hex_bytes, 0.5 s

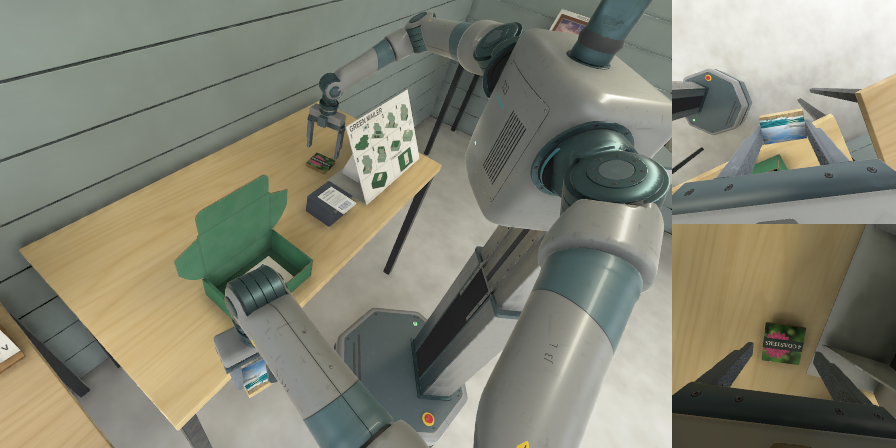R 69 833 1170, 1 100 0, 88 -1 -48, 111. L -44 698 258, 0 100 -1, -83 0 -56, 74. Base. Camera 910, 11 73 68, 99 -14 0

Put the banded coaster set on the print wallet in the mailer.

7FE7EBABD8248007E321680080080080080080081C800800800
